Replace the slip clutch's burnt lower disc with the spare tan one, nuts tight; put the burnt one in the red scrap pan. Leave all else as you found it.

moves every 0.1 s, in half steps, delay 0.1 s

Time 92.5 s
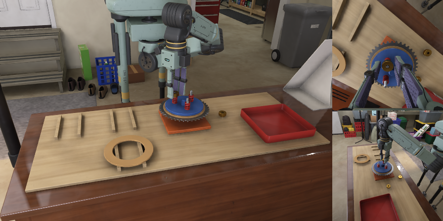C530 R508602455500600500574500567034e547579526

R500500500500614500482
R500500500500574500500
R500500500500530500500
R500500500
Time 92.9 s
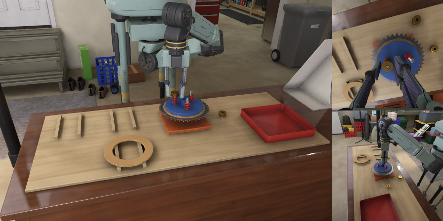C530 R508602455500600500600500497029e547580525

hold
hold
hold
hold
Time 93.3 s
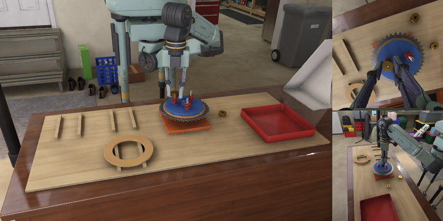C530 R508602455500600500600500495025e547581525

hold
hold
R500500500500450500500
R500500500500400500500
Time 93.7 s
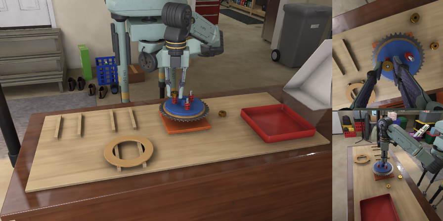C530 R508602455500600500600500498025e547581525

R500500500500376500500e495464522
R500500500500376500500
R500500500500378500500
R500500500500374500500
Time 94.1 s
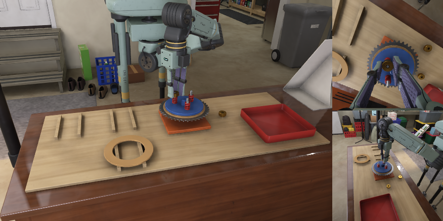C530 R508602455500600500566500575025e547575529

R500500500500374500500e495484509
R500500500500376500500
R500500500500378500500e500498500
R500500500500378500500e501502498
